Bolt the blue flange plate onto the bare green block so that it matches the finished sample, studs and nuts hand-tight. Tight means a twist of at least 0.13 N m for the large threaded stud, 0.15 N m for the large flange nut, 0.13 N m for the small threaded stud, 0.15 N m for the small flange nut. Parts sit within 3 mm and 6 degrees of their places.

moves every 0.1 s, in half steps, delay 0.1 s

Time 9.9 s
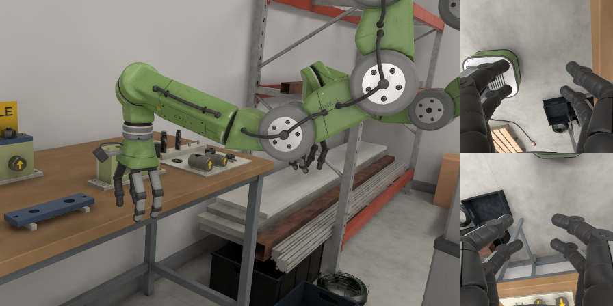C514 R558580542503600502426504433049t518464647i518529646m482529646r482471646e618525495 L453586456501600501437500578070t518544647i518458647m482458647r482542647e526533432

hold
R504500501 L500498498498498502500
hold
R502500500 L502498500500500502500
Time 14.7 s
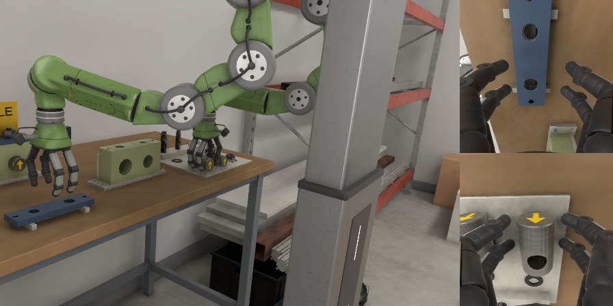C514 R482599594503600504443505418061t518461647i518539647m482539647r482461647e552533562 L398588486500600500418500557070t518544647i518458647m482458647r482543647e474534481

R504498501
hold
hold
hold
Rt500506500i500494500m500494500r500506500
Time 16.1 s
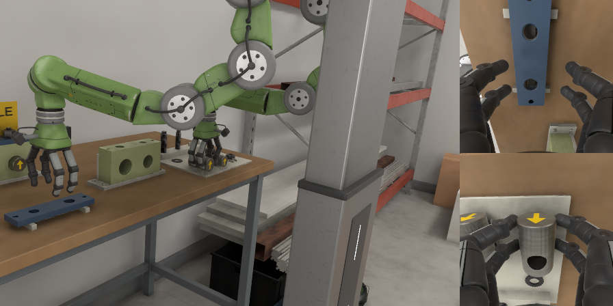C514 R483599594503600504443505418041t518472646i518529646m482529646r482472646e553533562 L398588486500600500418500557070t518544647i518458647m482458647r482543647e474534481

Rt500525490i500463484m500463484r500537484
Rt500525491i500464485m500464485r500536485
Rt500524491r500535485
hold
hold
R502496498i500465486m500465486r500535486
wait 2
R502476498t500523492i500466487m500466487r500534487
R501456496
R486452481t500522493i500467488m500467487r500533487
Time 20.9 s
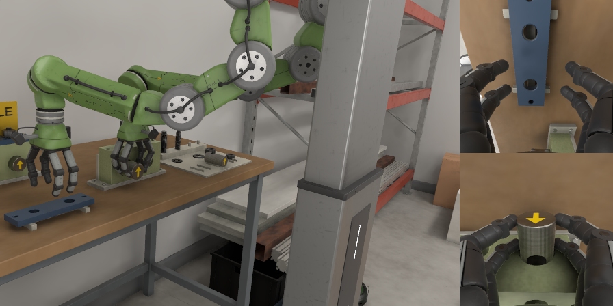C514 R433593543499600504444502417043t518470646i518529646m482529646r482470647e510525552 L398588486500600500418500557070t518544647i518458647m482458647r482543647e475534481

R504498501500502500500t500499500i500502500m500502500r500499500
R509500498500502500500t500498500i500502500m500502500r500499500
R523502489502500502500t500498500i500502500m500502500r500498500
R542504476503498507500
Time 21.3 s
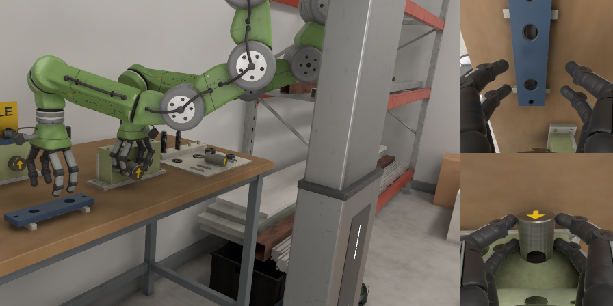C514 R433592543498600504443502418048t518468646i518532646m482532647r482468647e510525552 L398588486500600500418500557070t518544647i518458647m482458647r482543647e474534481

R560506466504498509500i500501500m500502500r500498500
R569506464506500511500t500499500i500501500
R564508487505500513500i500501500
R550508517507500514500i500501500
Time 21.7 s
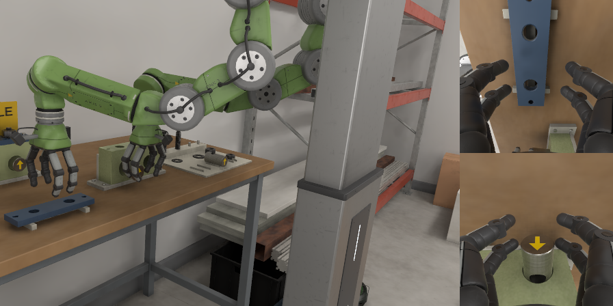C514 R443593536492599507444501417050t518467646i518533646m482534647r482466647e524531551 L398588486500600500418500557070t518544647i518458647m482458647r482543647e474534481

R528506533506500511500e546510516
R505502536505500507500t500499500
R487500532
R479496522 L502500500
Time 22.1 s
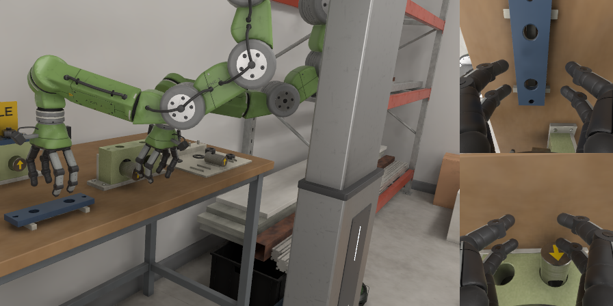C514 R449594541483598511444499417052t518466646i518534646m482534647r482466647e534534553 L398588486500600500418500557070t518544647i518458647m482458647r482543647e474534481

R476492517i500501500
R471490520
R473494521
R478496518500500502500
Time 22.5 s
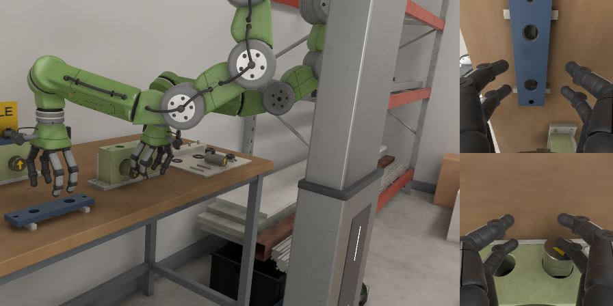C514 R444594545483598511444500417053t518466646i518534646m482534646r482466647e530533554 L398588485500600500418500557070t518544647i518458647m482458647r482543647e474534481

R487496512
Rm500501500
hold
hold
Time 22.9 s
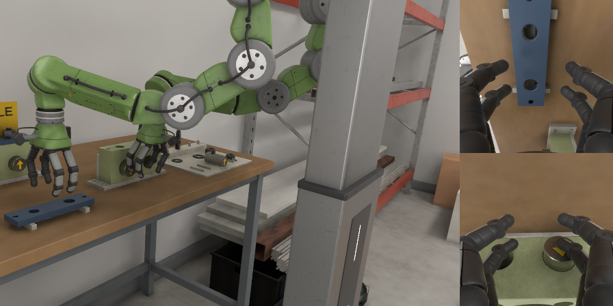C514 R441594547483598511444499417053t518465646i518534646m482534646r482466647e528532554 L398588486500600500418500557070t518544647i518458647m482458647r482543647e474534481

R512494492m500501501r500499500
R526486485
R525460487m500501500
R518436500
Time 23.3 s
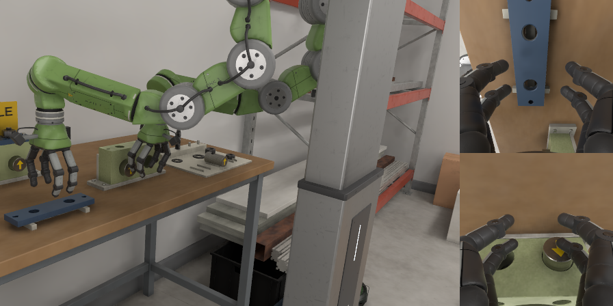C514 R443592546483598511444499417053t518465646i518534646m482535647r482466647e530533554 L397588486500600500418500557070t518544647i518458647m482458647r482543647e474534481

R522444521498500498500m500500499
R537470547497500495500
R555492575495500493500
R569504597495500493500
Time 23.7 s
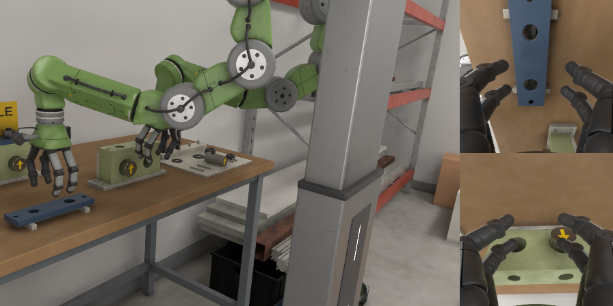C514 R448582550483598510444499417053t518465646i518534646m482535646r482465647e535531556 L398588486500600500418500557070t518544647i518458647m482458647r482543647e474534481

R577510607495500493500
R581512609493500492500
R581512609493500492500
R579512607495500493500
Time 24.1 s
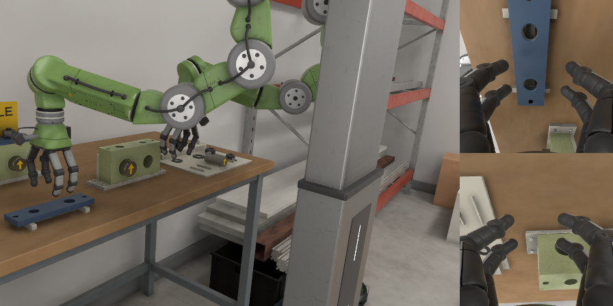C514 R464584571488599505444497417053t518465646i518534646m482535646r482465647e548532561 L398588486500600500418500557070t518544647i518458647m482458647r482543647e474534481

R579512609496500491500
R579512609496502491500
R577514607496502491500
R574512602495500493500
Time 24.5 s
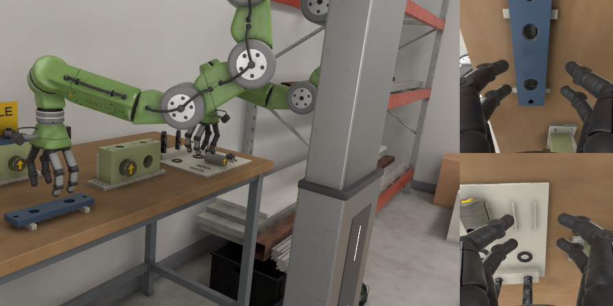C514 R481586594492600499444495417053t518465646i518534646m482535646r482465647e555532561 L398588486500600500418500557070t518544647i518458647m482458647r482543647e474534481

R560508582497500493500
R543506556499500496500
R524504530
R510500510
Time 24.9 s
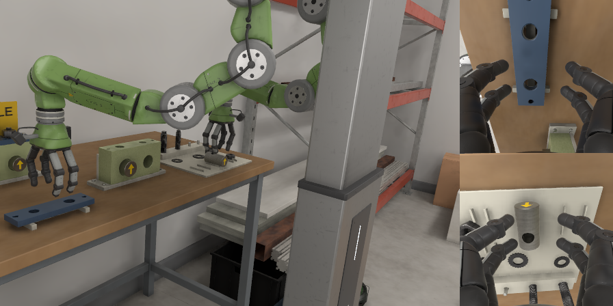C514 R493588611496600496444494417053t518465646i518534646m482535646r482465647e554531563 L398588486500600500418500557070t518544647i518458647m482458647r482543647e474534481

hold
hold
hold
hold
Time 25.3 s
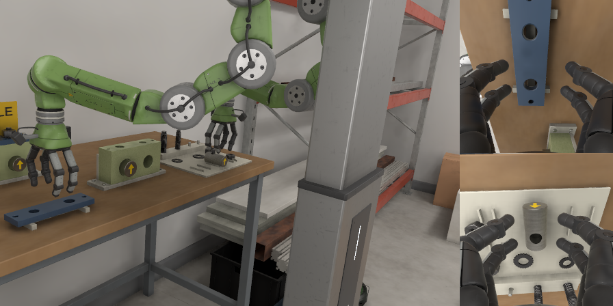C514 R494588612497600496444495417053t518465646i518534646m482535646r482465647e554531563 L398588486500600500418500557070t518544647i518458647m482458647r482543647e474534481

R502502500
hold
hold
hold
R502522498500500498500
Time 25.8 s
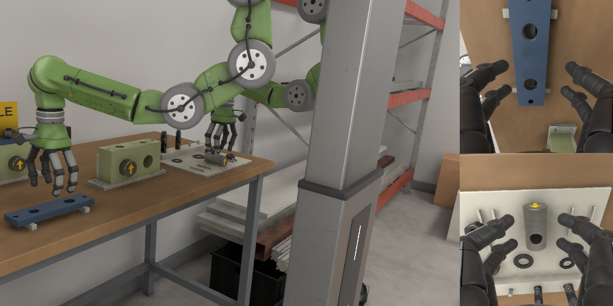C514 R494589612497600496444495417053t518465646i518534646m482535646r482465647e554531563 L398588486500600500418500557070t518544647i518458647m482458647r482543647e474534481

R502544498498500498500
R502552498
R502544498
R502526498
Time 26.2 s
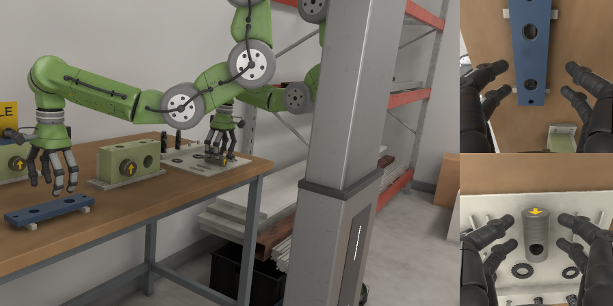C514 R494596612498600495444495417053t518465646i518534646m482535646r482465647e554533564 L398588486500600500418500557070t518544647i518458647m482458647r482543647e474534481

R502510498
hold
hold
Rt500502500i500498500m500498500r500503500
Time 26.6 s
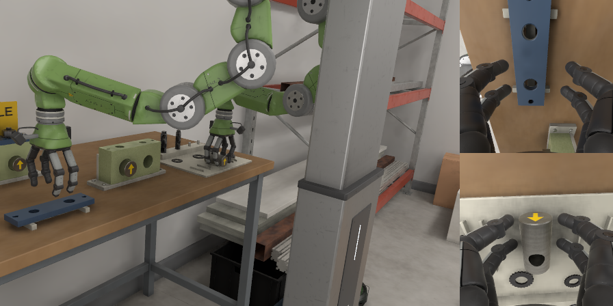C514 R494600612498600496444495417053t518465646i518534646m482535646r482465647e554535564 L398588486500600500418500557070t518544647i518458647m482458647r482543647e474534481

Rt500508500i500492500m500492500r500509500
Rt500511500i500488500m500488500r500512500
Rt500502500i500497500m500496500r500504499
Rt500510497i500484496m500484496r500517495
